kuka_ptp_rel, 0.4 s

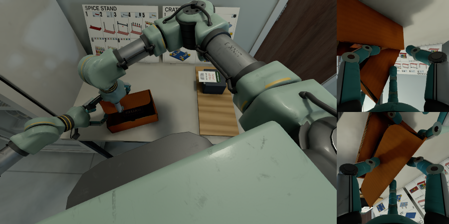R joints 87 8 -103 102 95 -97 133, 488 31 167, 31 -2 -95, 95 -8 31, 61, tips 0 -38 147, 33 19 147, -33 19 147. L joints 41 51 -68 110 55 -36 -41, 517 133 102, 53 -59 -61, 49 80 -35, 57, tips 0 38 147, 33 -20 147, -29 -15 145. Torso joints 496. Base. Head -23 60. Camera 84 -24 674, 46 -19 -87, -38 -92 0

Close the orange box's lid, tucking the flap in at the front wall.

R: PTP_REL {A1 0.11, A2 -0.14, A3 -0.21, A4 0.09, A5 0.04, A6 -0.16, A7 0.59}
R: GRIP(61.4)
R: SET_thumb({thumb_x 0.0, thumb_y -1.3, thumb_z -0.4})
R: SET_index({index_x -0.9, index_y 0.3, index_z -0.2})
L: PTP_REL {A1 -0.03, A2 0.00, A3 0.04, A4 0.07, A5 -0.07, A6 -0.06, A7 0.08}
L: GRIP(88.4)
L: SET_middle({middle_x -5.3, middle_y -5.0, middle_z 0.8})
